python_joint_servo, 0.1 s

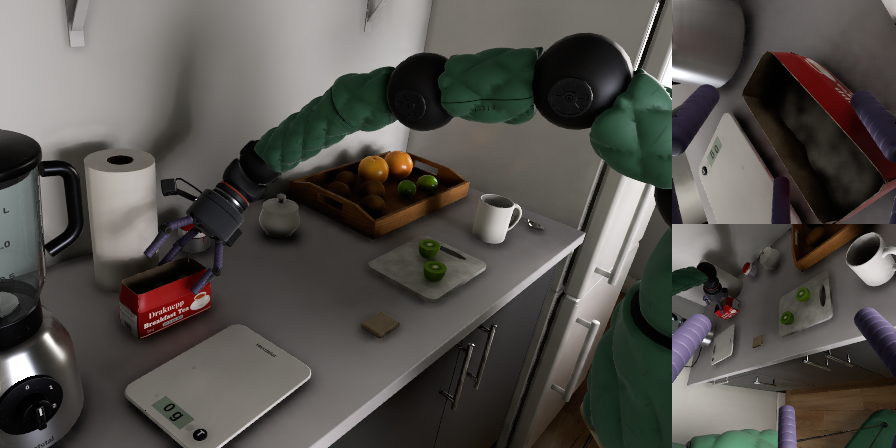R joints 12 5 27 118 75 50 49, 455 -50 324, 30 88 -37, 86 -42 -29, 102. L joints 54 46 33 35 106 -66 92, 279 829 87, -56 56 -62, 83 39 -40, 96. Torso joints 398. Camera -505 648 594, 89 -9 -45, -5 -99 11
right.servo_j([0.208, 0.086, 0.472, 2.054, 1.317, 0.879, 0.861])
right.gripper.move(0.102)
left.servo_j([0.950, 0.795, 0.575, 0.615, 1.843, -1.151, 1.605])
left.gripper.move(0.096)
torso.move(0.398)

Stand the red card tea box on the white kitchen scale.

right.servo_j([0.210, 0.087, 0.472, 2.053, 1.316, 0.881, 0.861])
left.servo_j([0.973, 0.849, 0.554, 0.582, 1.833, -1.127, 1.607])
